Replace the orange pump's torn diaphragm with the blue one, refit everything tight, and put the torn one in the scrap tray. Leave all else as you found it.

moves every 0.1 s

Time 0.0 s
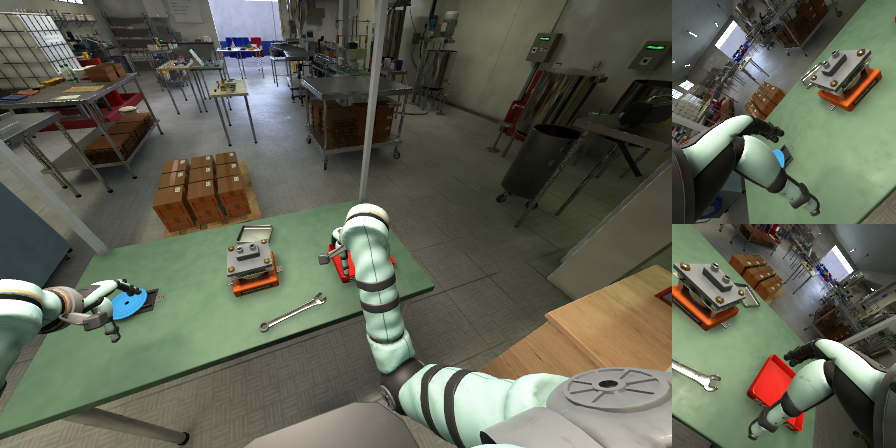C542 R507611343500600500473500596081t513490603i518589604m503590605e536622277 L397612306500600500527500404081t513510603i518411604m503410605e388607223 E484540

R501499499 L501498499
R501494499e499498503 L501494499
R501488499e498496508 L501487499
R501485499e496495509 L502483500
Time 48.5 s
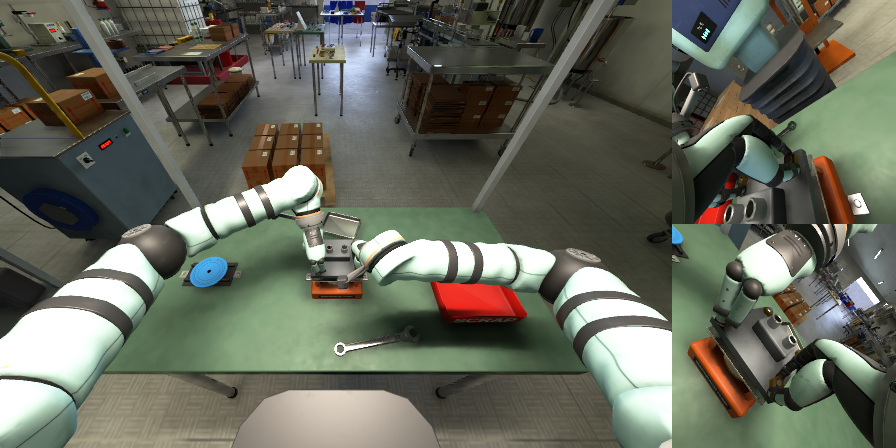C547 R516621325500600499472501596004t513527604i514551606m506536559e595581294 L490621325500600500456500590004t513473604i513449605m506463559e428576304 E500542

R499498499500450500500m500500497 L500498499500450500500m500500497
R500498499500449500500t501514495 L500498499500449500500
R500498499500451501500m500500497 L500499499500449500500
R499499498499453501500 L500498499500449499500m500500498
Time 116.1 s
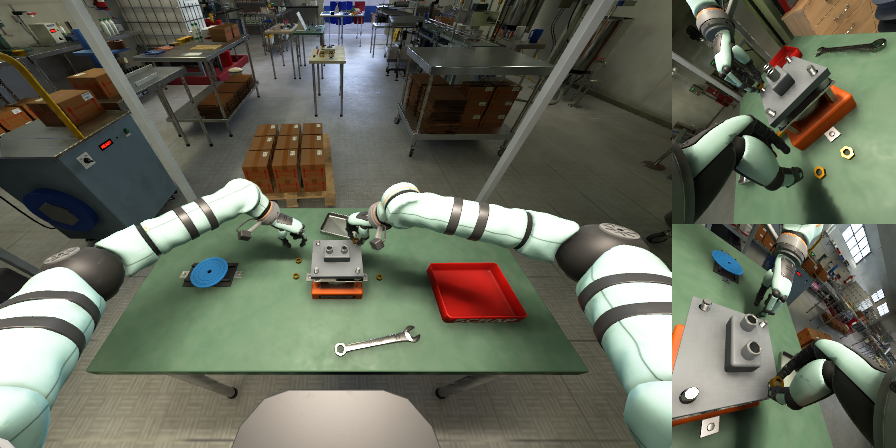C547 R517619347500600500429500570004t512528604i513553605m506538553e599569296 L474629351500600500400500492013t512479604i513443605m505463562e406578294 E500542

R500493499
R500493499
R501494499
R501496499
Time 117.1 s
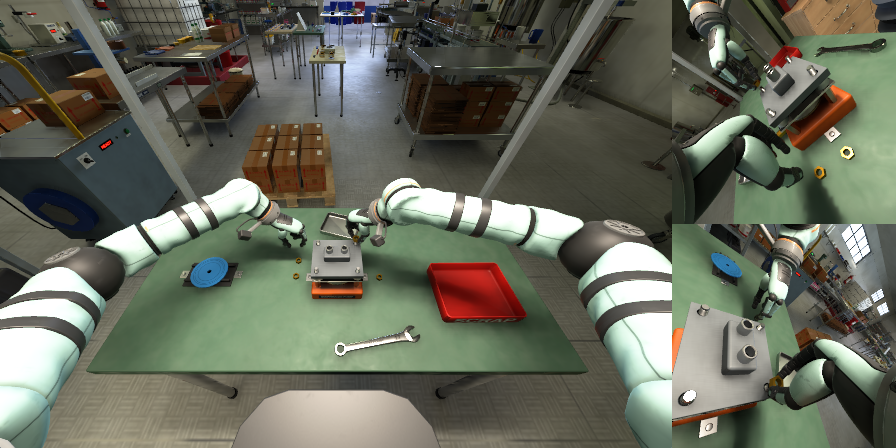C547 R517617347500600500429500570004t513528604i513553605m506538553e599567297 L474629351500600500400500492013t512479604i513443605m505463562e406578294 E500542

R516497502500478500500
R525502504500471500500
R531509505500468500500
R527523504500473501500
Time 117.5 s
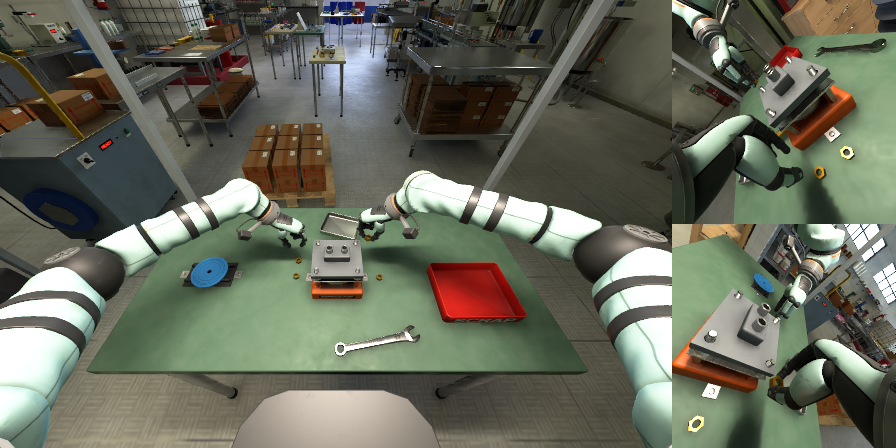C547 R527618349500600500407500536004t513528604i513553605m506538553e604567294 L474629351500600500400500492013t512479604i513443605m505463562e406578294 E500542

R520538503500480500500
R514544502500485499500
R511544501500488500500
R506538499501493500500
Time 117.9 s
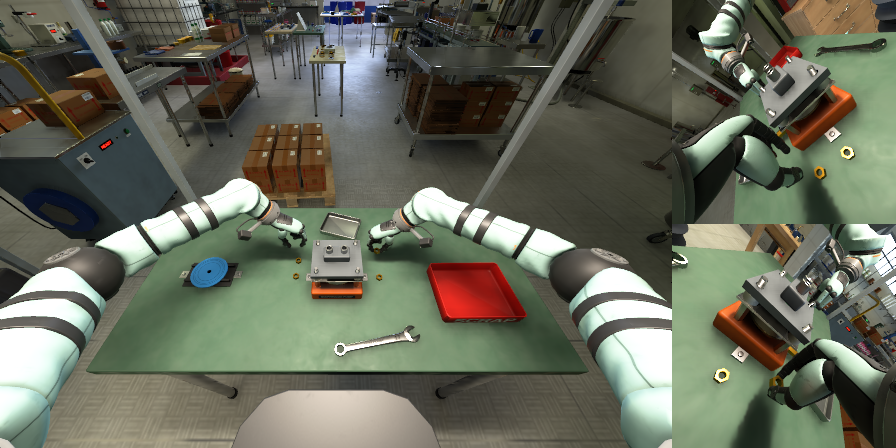C547 R534637350499600499401499512004t513528604i513553605m506538553e600580292 L474629351500600500400500492013t512479604i513443605m505463562e406578294 E500542

R502530498
R500520499
R500511499500500499500
R500504499
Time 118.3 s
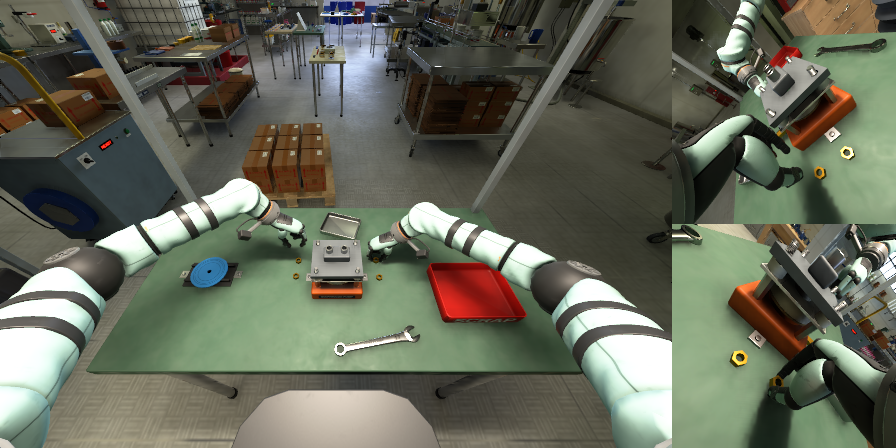C547 R535648350500600499401500510004t513528604i513553605m506538553e596585291 L474629351500600500400500492013t512479604i513443605m505463562e406578294 E500542

R500500499
hold
hold
hold
Rt501505498i501494498 L499487498
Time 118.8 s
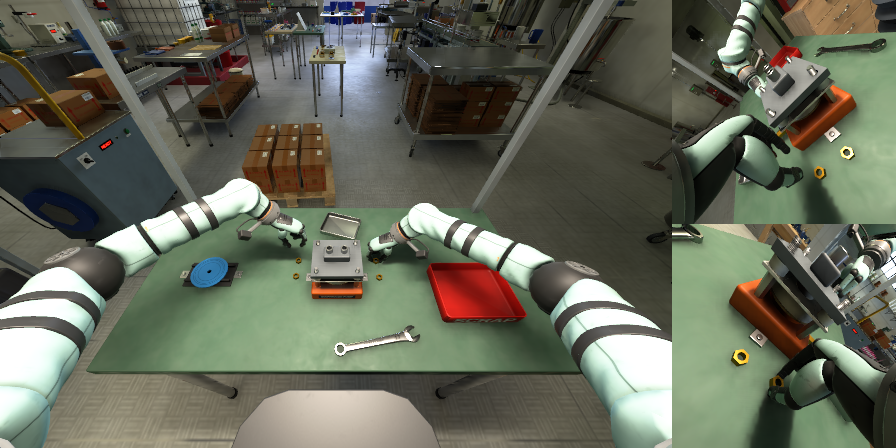C547 R535648350500600499401500510004t513528604i513553605m506538553e596585291 L474629351500600500400500492013t512479604i513443605m505463562e406578294 E500542

Rt500499500i500499500 L497476497500497500500
Ri500501500 L489476495500483500500
Rt500499500i500502500 L480482492500467500500
Rt500499500i500503500 L475487490500459500500
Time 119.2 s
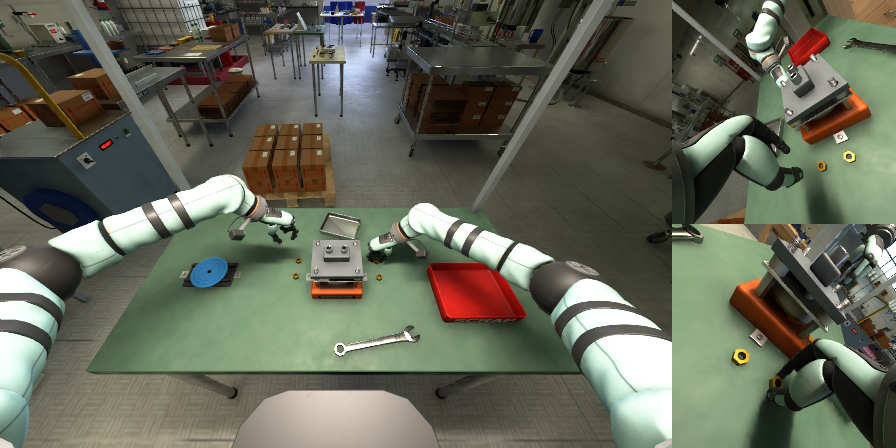C547 R535648350500600499401500510008t513526604i513554605m506538553e596585291 L467620349499600501409500459013t512479604i513443605m505463562e396571290 E500542

R499497499t500498500i500504500 L473489489499457500500
R500486499t500498500 L473489489499456500500
R501474499t500497500i500501500m500499503 L474490490500456500500
R500462498t500497500m500499506 L475490490500456500500
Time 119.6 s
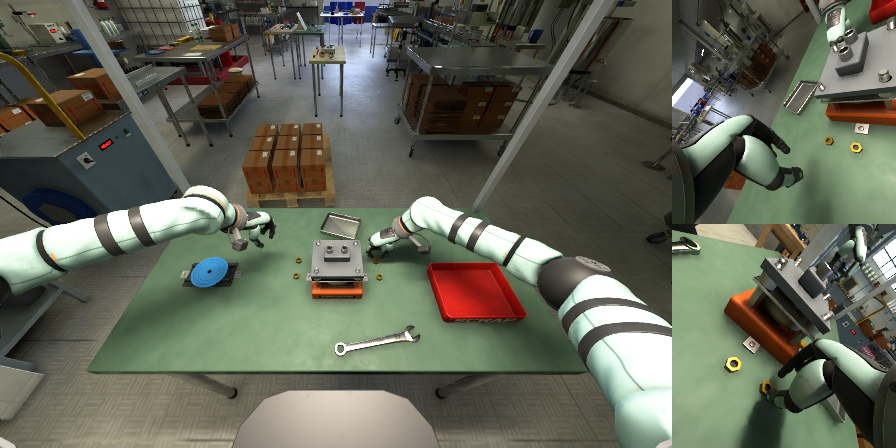C547 R535640350500600500401500510011t513523604i513557605m506537555e598583292 L455616344500600500454500411013t512479604i513443605m505463562e385564281 E500542

R500455497500503500500m500499506 L476490491500458500500
R499460494500517500500m500500505e521473498 L480492493500466500500
R498469491500532500500m500500504e525472493 L486494495500477500500
R498473489500540500500m500500502e521473492 L493496497500488500500
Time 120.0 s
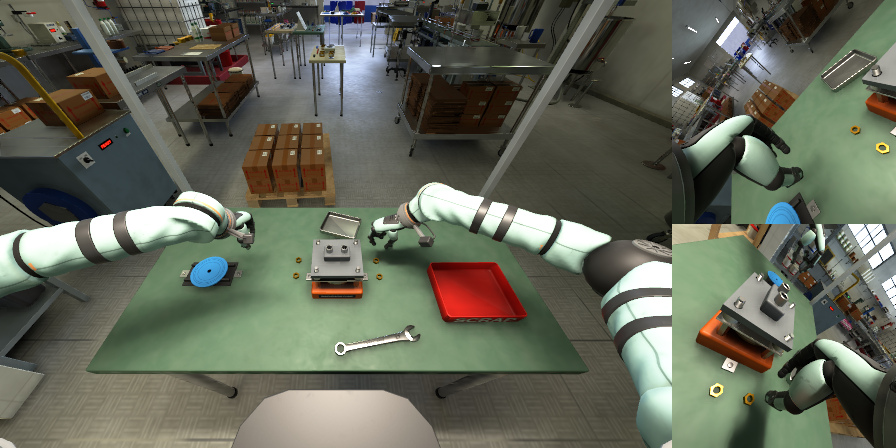C547 R534624347501600500409501542012t513522604i513557605m506536561e607571290 L448613342500600500497500400013t512479604i513443605m505463562e383561279 E500542

R497474487500544500500i500501500m500500502e515476494
R496475486500545501500e507485498
R496475487501545501500
R496475489501545501500
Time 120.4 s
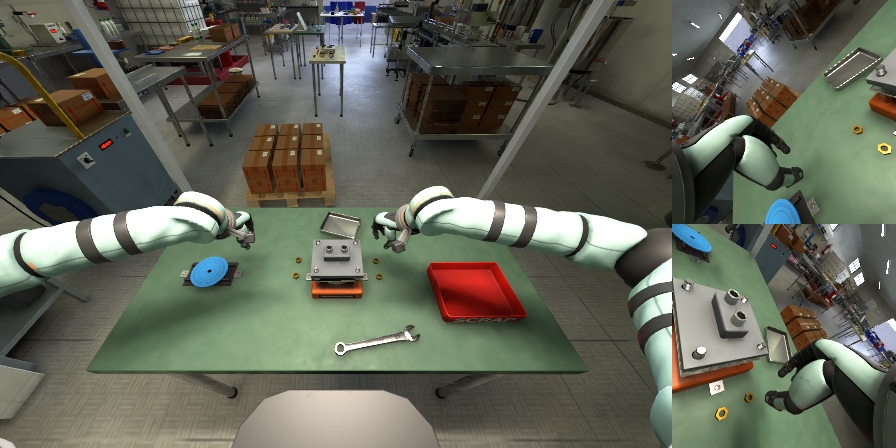C547 R532614342500600500456500590013t513522604i513558605m506536563e611563289 L447613342500600500498500400013t512479604i513443605m505463562e383561279 E500542

R496476489500543501500
R497481491500534500500
R498487493500523500500
R499492495500512500500
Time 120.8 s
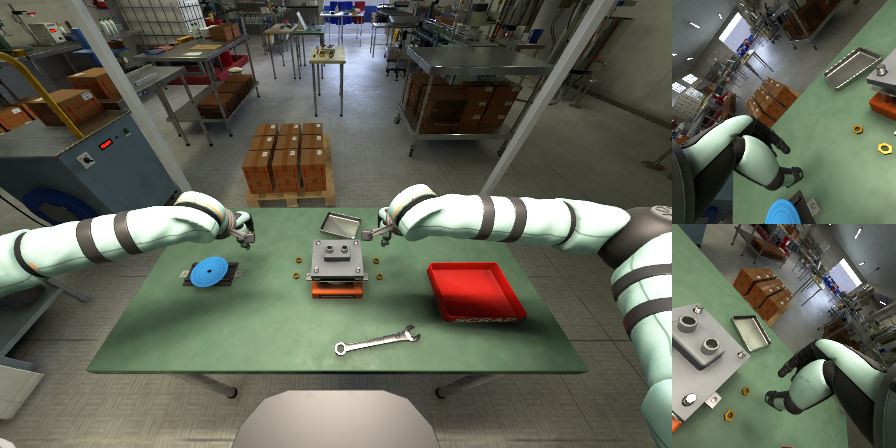C547 R531607338499600501499499600013t513522604i513558605m506536563e605559295 L448613342500600500498500400013t512479604i513443605m505463562e383561279 E500542

hold
hold
hold
hold
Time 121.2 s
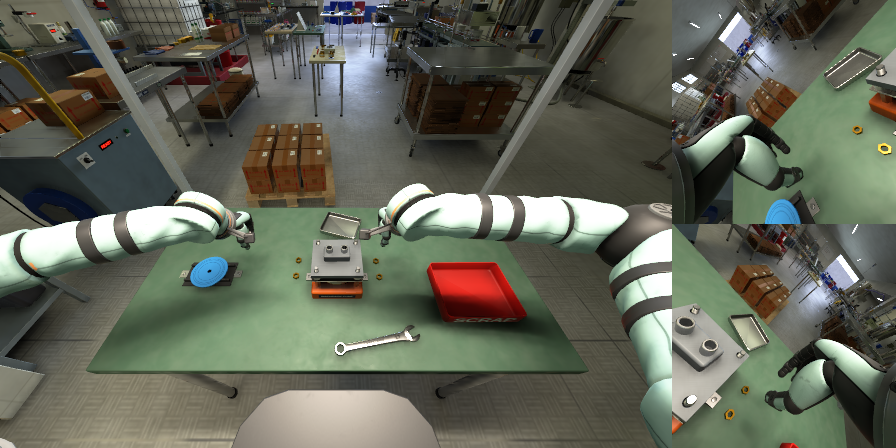C547 R531606338500600501501499600013t513522604i513558605m506536563e604558295 L447613342500600500498500400013t512479604i513443605m505463562e383561279 E500542

R500499499500501500500
hold
hold
Li500499500
Lt500506501i500491500m500499504
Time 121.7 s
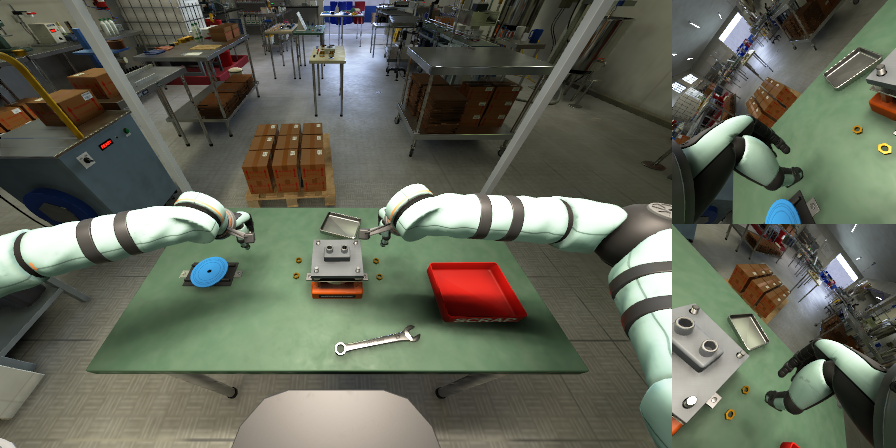C547 R531607338500600500502500600013t513522604i513558605m506536563e604558296 L447613342500600500498500400014t512479604i513442605m505463562e383561279 E500542

Lt500523501i500474498m499490520
Lt500540494i501459491m497461534
Lt499542487i504459486m498434525
Lt500532484i503474487m499436507
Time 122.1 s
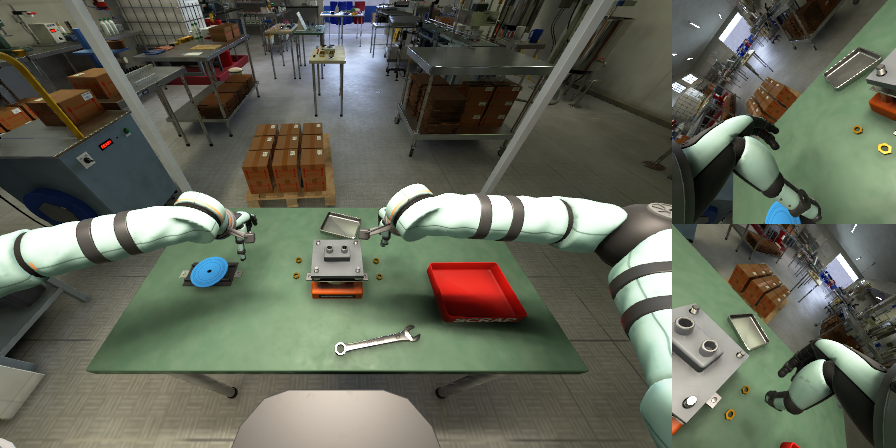C547 R531607338500600500502500600013t513522604i513558605m506536563e604558296 L447613342500600500498500400081t512520599i515399596m503416599e383561279 E500542

Lt500516489i504486491
Lt501506494
Lt501502497
hold
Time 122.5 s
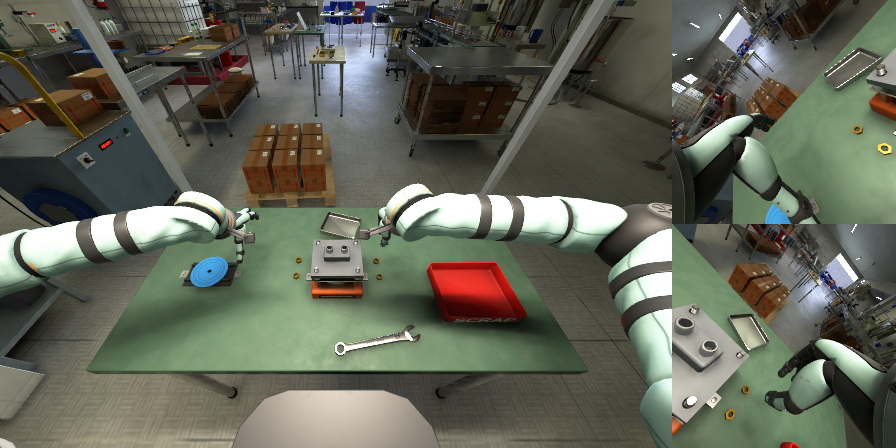C547 R531607338500600500502500600013t513522604i513558605m506536563e604558296 L447613342500600500498500400081t513531590i518390590m503390591e383561279 E500542

Rt500493502i499508501m499501504
Rt500476501i500526498m498510520
Rt500460494i502540492m497539534
Rt500458486i502540486m497566525
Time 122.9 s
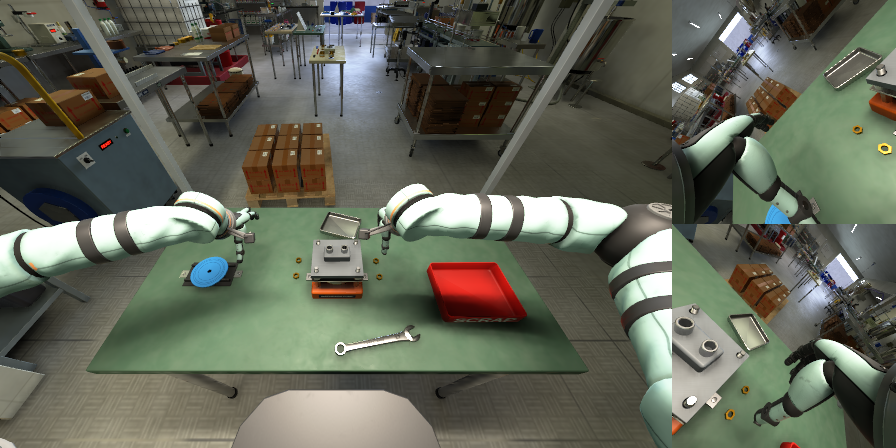C547 R531607338500600500502500600068t513493604i514589602m503557592e604558296 L447613342500600500498500400081t513531589i518390590m503390591e383561279 E500542

Rt499469485i505527487m500564507
Rt500483488i504514491
hold
Rt501498497
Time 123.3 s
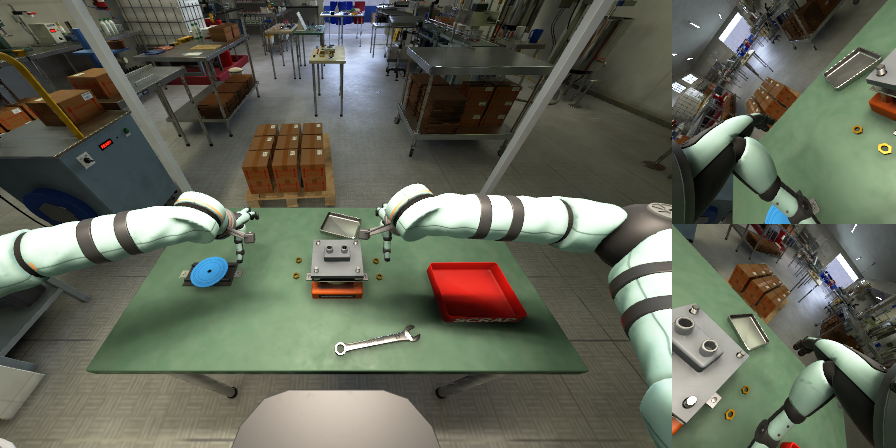C547 R531607338500600500502500600081t512469590i518609590m504610592e604558296 L447613342500600500498500400081t513531589i518390590m503390591e383561279 E500542

R499499499t500502501i500497503m500497503
R492499498t500508506i500491507m500491507
R485499498t500511508i500487509m500488509
R481499498t500510507i500486509m500487508
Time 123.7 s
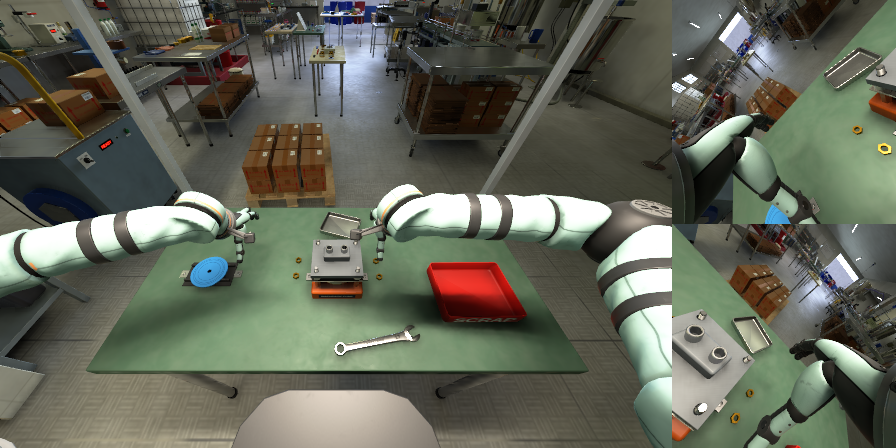C547 R526607338500600500502500600081t513477596i518599598m504600599e601558298 L447613342500600500498500400081t513531589i518390590m503390591e383561279 E500542

R480499497i500488508m500487508
R480499497t500504503i500489506m500488505
R480499497t500504503i500488504m500488503
R480499497t500505503i500488502m500488501
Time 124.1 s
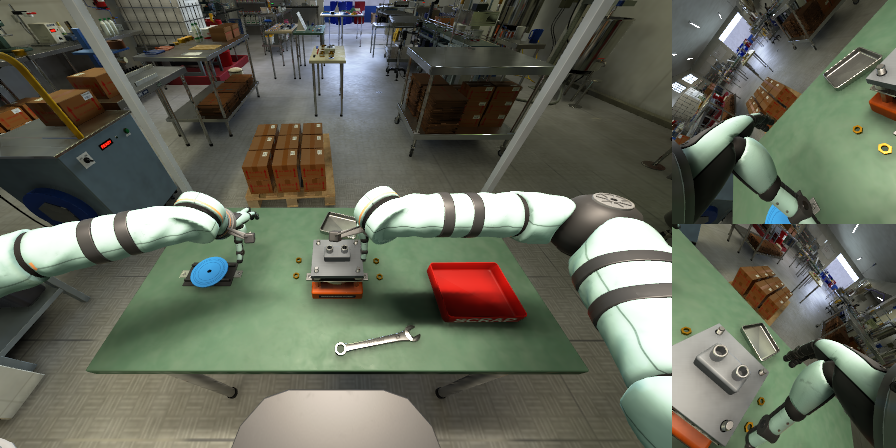C547 R517607337500600500502500600081t513483601i518584605m504585605e593559302 L448613342500600500498500400081t513531589i518390590m503390591e383561279 E500542

R481498497t500508503i500490500m500488500
R481499497t500511504i500489500m500489500
R481500497t500512503i500490500m500490500
R481501498t500509501i500495500m500495500
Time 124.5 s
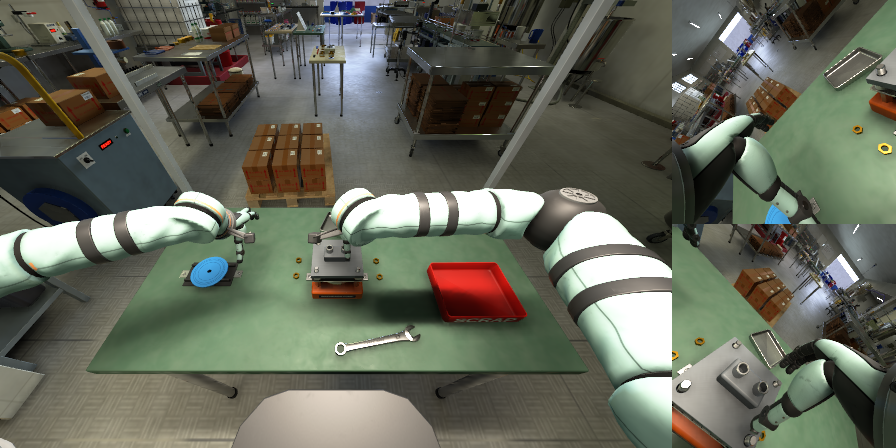C547 R509607337500600500502500600063t513496605i518571606m504572605e584559305 L448613342500600500498500400081t513531589i518390590m503390591e383561279 E500542

R483504497t500510500i500497500m500496500
R488510498t500510500
R493515498t500505500m500499500
R497518498t500503501i500496500m500498500
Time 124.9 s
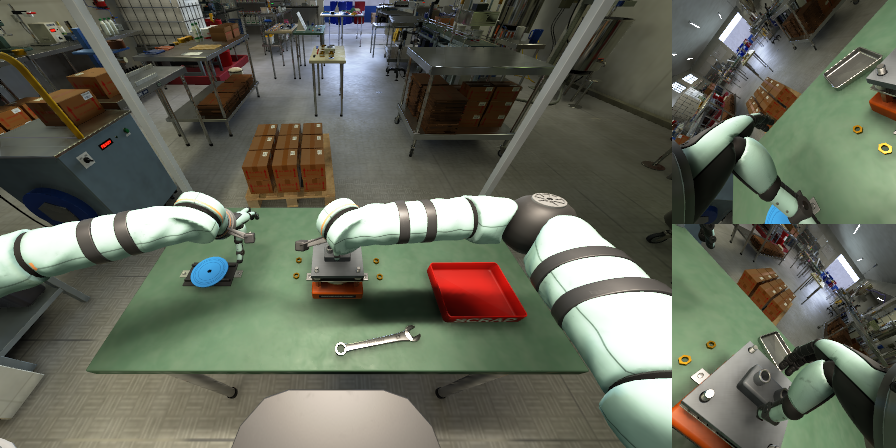C547 R503613336500600500502500600052t513505605i518570605m504569605e578562306 L448613342500600500498500400081t513531589i518390590m503390591e383561279 E500542

R500518499t500501500i500499500m499500500
R501515499t500503500
R501512499t500501499
R501506498500499500500t500503500
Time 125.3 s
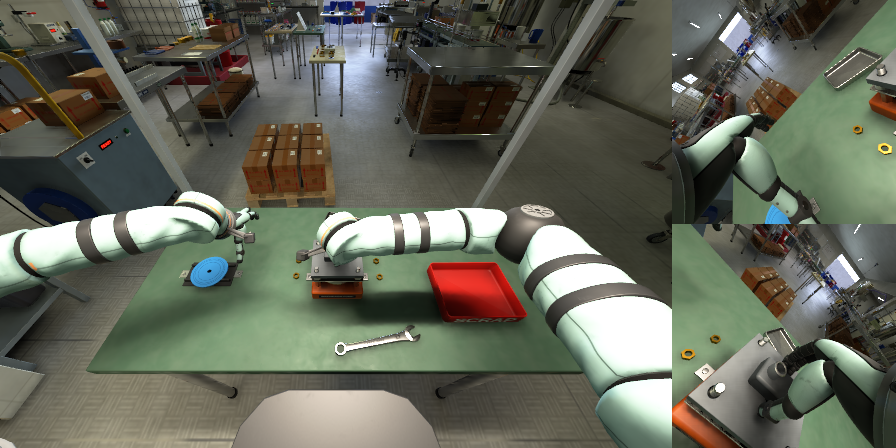C547 R503620336500600500502500600049t513507605i518568605m503569605e577568305 L448613342500600500498500400081t513531589i518390590m503390591e383561279 E500542

Rt500501500i500499500m501499500
Rt500506500i500496500m501497500
R501499500t500501500i500499500m500499500
Ri500502500m500501500
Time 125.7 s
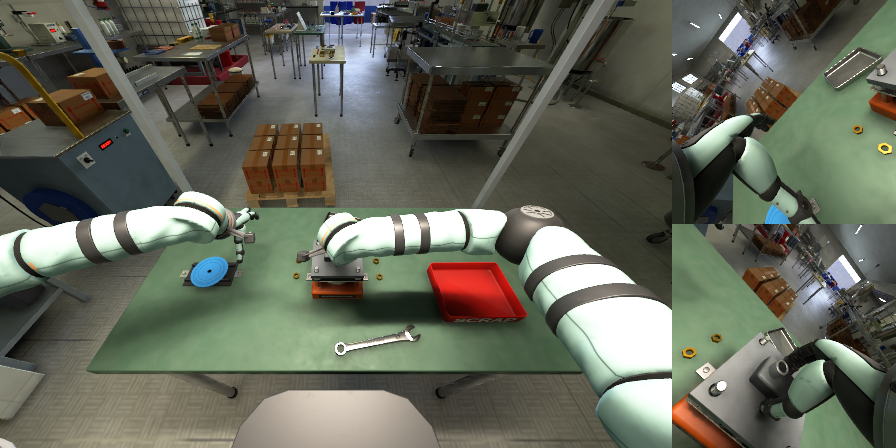C547 R503620336500600500501500600044t513510605i518566606m503568606e578568305 L448613342500600500498500400081t513531589i518390590m503390591e383561279 E500542

R501498499t500499500
hold
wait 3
R502499499
hold
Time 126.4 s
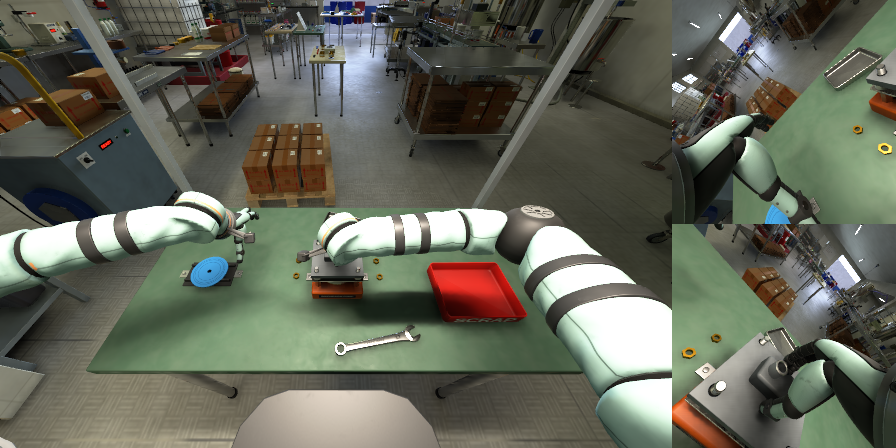C547 R503620336500600500501500600047t513510605i518569605m504569605e578568305 L448613342500600500498500400081t513531589i518390590m503390591e383561279 E500542

hold
hold
Rt500505500i500495500m500495500 Lt500495505i500506505m500505505
Lt500490509i500512509m500511509
Rt500505500i500495500m500495500 Lt500489508i500513509m500512509
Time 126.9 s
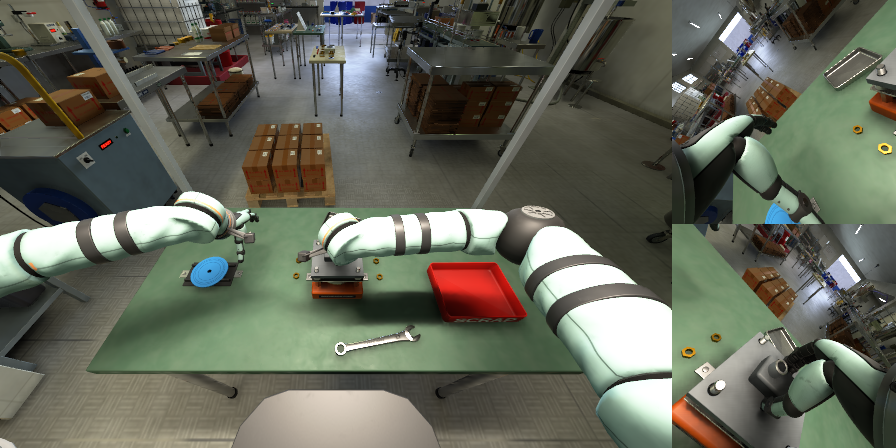C547 R504620336500600500501500600039t513513605i518565606m504565606e578568305 L448613342500600500498500400081t513525595i518397596m503396597e383561279 E500542

Rt500504500i500494500m500495500 Lt500492505i500513508m500513508
Rt500505500i500495500m500495500 Lt500495503i500512507m500513507
Ri500494500m500495500 Lt500497502i500511506m500512505
Rt500504499i500496499m500498499 Lt500496502i500511503m500512502
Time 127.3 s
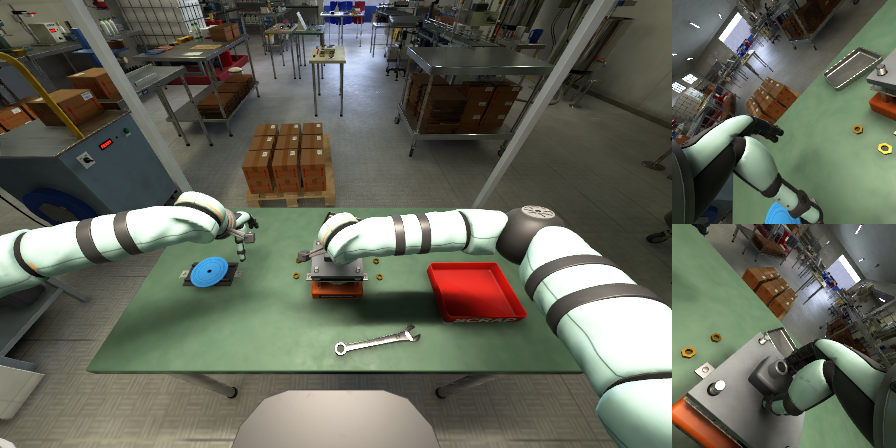C547 R504620336500600500501500600033t513515605i518561606m504561606e578568305 L448613342500600500498500400081t513517600i518412604m503412605e383561279 E500542

Rt501513497i500491498m500496498 Lt500494503i500511502m500511501
Rt501522494i500487496m500493497 Lt500492504i500510500m500512500
Rt502524493i500485496 Lt499491504i500512500m500512500
Rt502524493i499484496m500491498 Lt500489502i500511500m500512500
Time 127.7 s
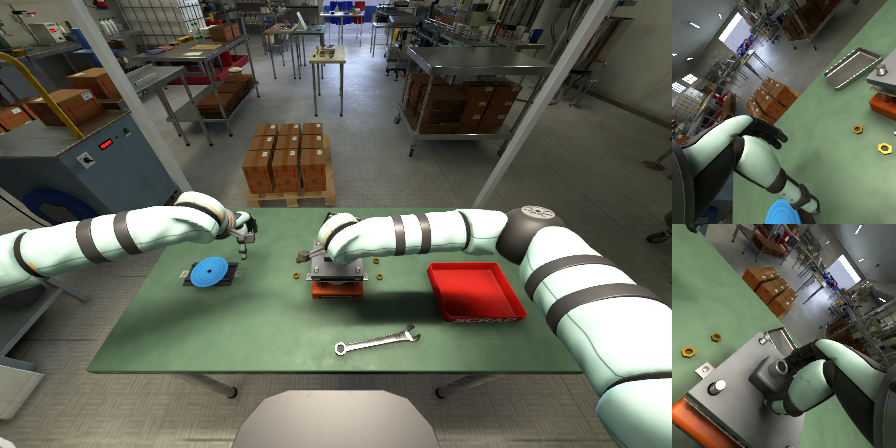C547 R504620336500600500501500600031t513517604i518560605m503561605e578568305 L448613342500600500498500400070t513509604i518427605m503427605e383561279 E500542

R501497499 Lt500489501i500511500m500510500
R501491499 Lt500490500i500505500m500505500
R502483499 L503498499t500489500i500504500m500503500
R504471501 L510498498t500488500
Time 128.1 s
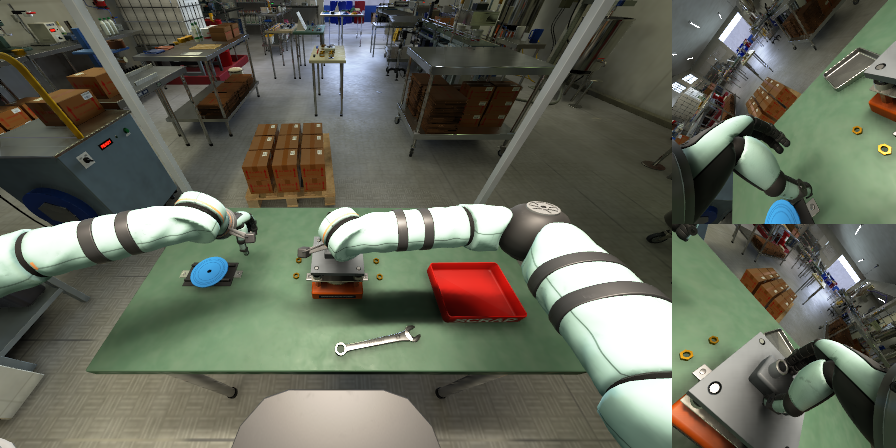C547 R504616336500600500501500600030t513517604i517560606m503560606e578566305 L449613342500600500498500400048t513495605i518434605m503434605e384561279 E500542

R508464504 L517498497t500499500
R522471515 L521498497t500493500i500506499m500504499
R536484526 L522498497t500497500i500499500m500501500
R543494531 L522498498t500496500i500499500
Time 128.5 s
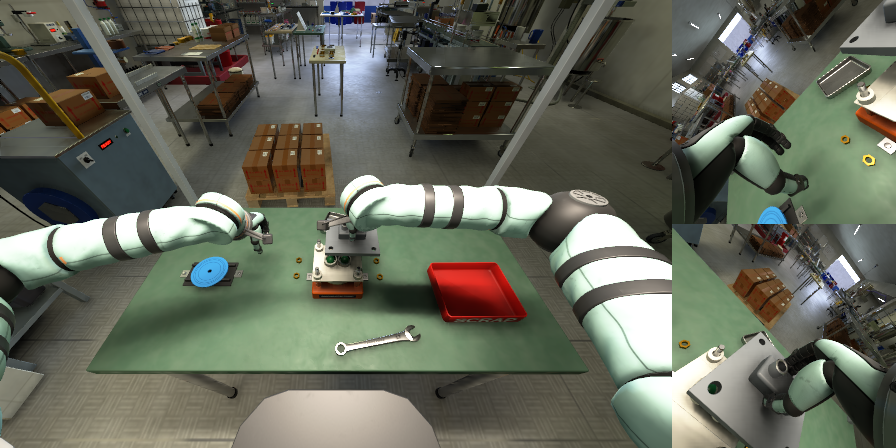C547 R515606345500600500501500600030t513517604i517560606m503560606e587559304 L457613341500600500498500400040t513489605i518437605m503436605e388563285 E500542

R544498532 L522499497t500496499i500501500m501500500
R543498532 L522499497500501500500t500498500i500499500m500499500
R543498532 L521498497
R542498531 L520498497
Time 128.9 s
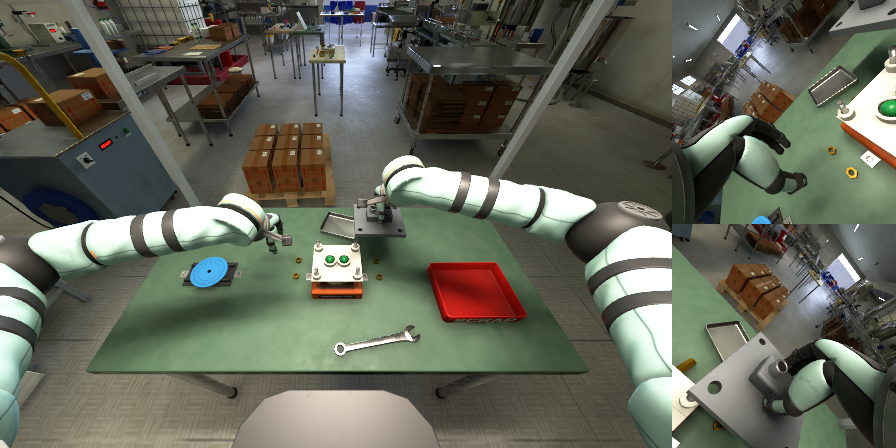C547 R534606360499600500501500600030t513517604i517560606m503560606e598560299 L466613340500600500498500400039t513487605i518435605m503435605e394566290 E500542

R542498531 L520498497
R541502531 L521499497
R537510528 L521499497
R524527517 L520498497500501500500
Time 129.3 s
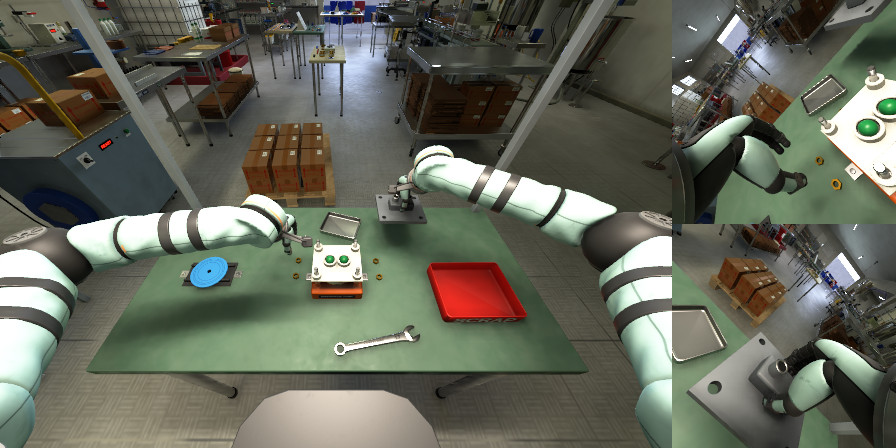C547 R551610373499600500501500600030t513517604i517560606m503560606e603561295 L475613339500600500497500400039t513487605i518435605m503435605e401567295 E500542

R510543506 L520498497
R501550500t501523493i500484495e491525500 L520498497
R498552498 L520499497
R498547497 L520499497
